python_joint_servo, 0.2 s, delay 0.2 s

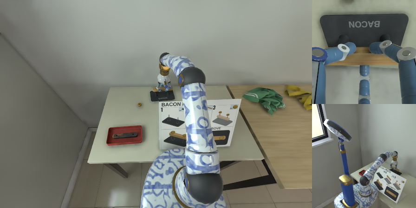R joints -1 56 14 59 -13 64 -51, 670 88 944, 4 2 -100, 42 91 3, 32, tips 0 -23 145, 18 8 144, -24 15 146. Torso joints 577. Base. Head -1 52. Camera 16 150 1595, 62 -1 -79, -1 -100 0
arm.servo_j([-0.018, 0.982, 0.249, 1.034, -0.220, 1.112, -0.891])
arm.gripper.move(0.032)
arm.move_thumb(0.000, -0.023, 0.145)
arm.move_index(0.018, 0.008, 0.144)
arm.move_middle(-0.024, 0.015, 0.146)
torso.move(0.577)
base.move(0.000, 0.000, 0.000)
head.move(-0.014, 0.904)

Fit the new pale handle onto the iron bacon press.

arm.servo_j([-0.020, 0.994, 0.247, 1.037, -0.222, 1.097, -0.888])
arm.gripper.move(0.016)
arm.move_thumb(0.000, -0.022, 0.145)
arm.move_index(0.015, 0.010, 0.143)
arm.move_middle(-0.014, 0.008, 0.142)
head.move(-0.016, 0.903)
